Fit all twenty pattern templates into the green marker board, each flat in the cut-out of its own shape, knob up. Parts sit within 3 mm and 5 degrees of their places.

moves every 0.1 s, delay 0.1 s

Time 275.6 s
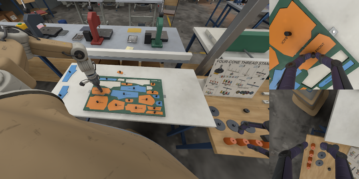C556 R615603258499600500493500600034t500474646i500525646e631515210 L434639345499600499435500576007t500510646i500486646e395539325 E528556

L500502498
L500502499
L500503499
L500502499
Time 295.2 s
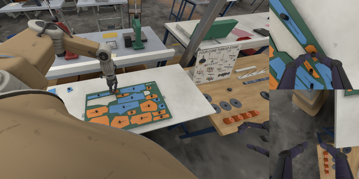C556 R615604258499600500493500600034t500474646i500525646e631515210 L462641343498600497530503595008t500510646i500485646e419541336 E528556

L500502500
L500502499
hold
Lt500494498i500509497
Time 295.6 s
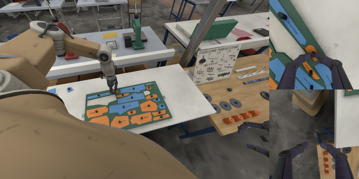C556 R615604258499600500493500600034t500474646i500525646e631515210 L462642344499600497530503595008t500510646i500485646e419542336 E528556

Li500511496
Lt500492497i500512495
Lt500494498i500510497
L499499499t500498499i500503499
L499498499t500501500i500499500
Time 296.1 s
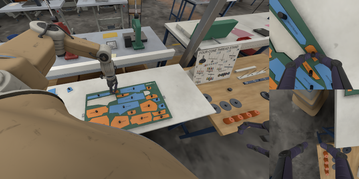C556 R615604258499600500493500600034t500474646i500525646e631515210 L462642344499600497530503595008t500509646i500485647e419541336 E528556

L499497499t500504500i500497500
L499494499t500505500i500495500
L500487499t500516500i500488500
L498480499t500513500i500492500
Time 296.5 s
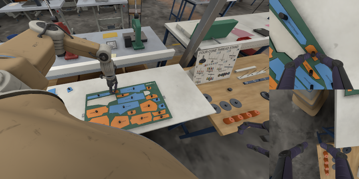C556 R615604258499600500493500600034t500474646i500525646e631515210 L462640343499600497530503595016t500514646i500481647e419540336 E528556

L489475498i500496500
L476475496
L458484493
L442494492500500500500
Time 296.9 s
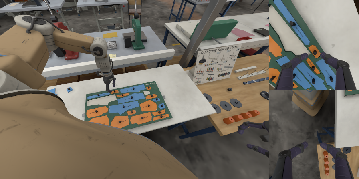C556 R614604257499600500493500600034t500474646i500525646e631515210 L452630342499600498530503595034t500526646i500475647e407535332 E528556

L434499491
L432499490
L434499490
L434499490501500500500
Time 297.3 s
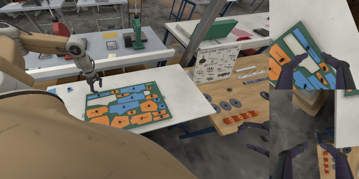C556 R615603258499600500493500600034t500474646i500525646e632516210 L429630339499600498530502595034t500526646i500475647e385536316 E528556

L435499490
L434499490
L434499490e479504458
L434499491e483505460
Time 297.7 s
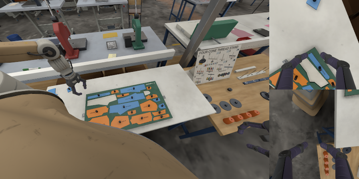C556 R615604258499600500493500600034t500474646i500525646e632516211 L401630336500600498530502595034t500526646i500475647e372537297 E528556

L436499491e488501468
L436499490501500501500e492495477
L434498490
L435498491
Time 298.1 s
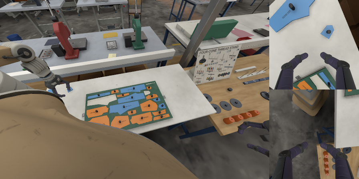C556 R615604258500600500493500600034t500474646i500525646e632516211 L370631332500600499530501595034t500526646i500475647e368536286 E528556

L437498491
L441499492501500501500
L451505494
L466511496
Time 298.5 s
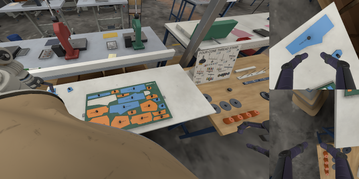C556 R615604258500600500493500600034t500474646i500525646e632516211 L347631329501600499529500596034t500526646i500475647e369535289 E528556

L484514498
L494513499501501501500
L500507499
hold
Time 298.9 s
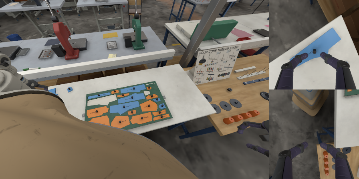C556 R615604258499600500493500600034t500474646i500525646e632516211 L341637329500600500530500595034t500526646i500475647e370537292 E528556

hold
hold
hold
L502504500t500495500i500505500
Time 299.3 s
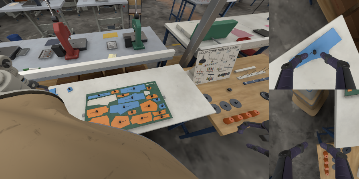C556 R615604258500600500493500600034t500474646i500525646e632516211 L341637329500600500530500595034t500526646i500475647e370537292 E528556

L503510500
L503513500t500495500i500505500
L502511500t500495500i500505500
L501507499t500495500i500505500
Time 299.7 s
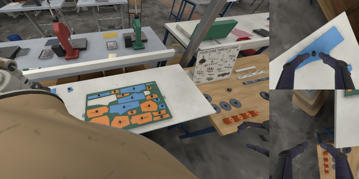C556 R615604258500600500493500600034t500474646i500525646e632516211 L342643329500600500530500595023t500520646i500480647e372538295 E528556

Lt500495500i500505500
L500500498t500495500i500505500
Lt500495500i500505500
Lt500495500i500505500
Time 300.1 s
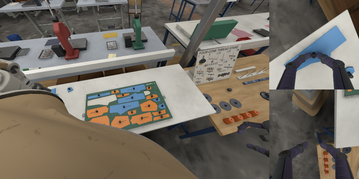C556 R615604258500600500493500600034t500474646i500525646e632516211 L341644329500600500530500595011t500514646i500486647e372539295 E528556

Lt500499500i500501500
Lt500496498i500507497
Lt500492496i500513494
Lt500489495i500517492
Lt500490496i500516493
L501496499
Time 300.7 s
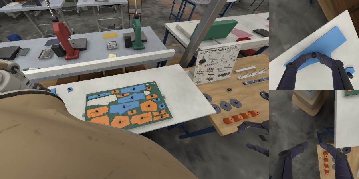C556 R615604258500600500493500600034t500474646i500525646e632516211 L342644329500600500530500595008t500512645i500487646e372539295 E528556

L501489498
L501480498
L503471498500501500500
L510466498499504500500e495485486
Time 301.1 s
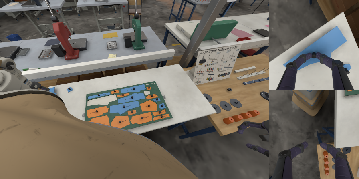C556 R615604258500600500493500600034t500474646i500525646e632516211 L342637329500600500531500595008t500512646i500488646e370536291 E528556

L532474497499514499500
L553487497500524499500
L565495497500530499500
L567498497500531499500
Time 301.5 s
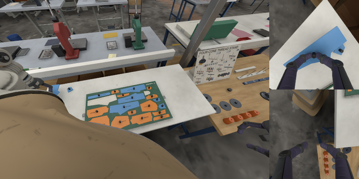C556 R615604258500600500493500600034t500474646i500525646e632516211 L360630328500600500557500582008t500512646i500488646e368531283 E528556

L568499497500531499500e500502501
L568499496499531499500
L568499496499531499500
L567499496499531499500
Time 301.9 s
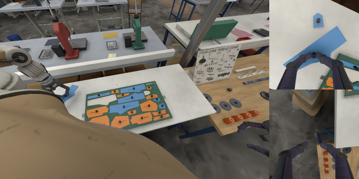C556 R615603258500600500493500600034t500474646i500525646e632515211 L388630327499600500587501549008t500512646i500488646e368531287 E528556

L566499497500530499500
L567499496500530499500
L567498496499530499500
L566498496499530499500
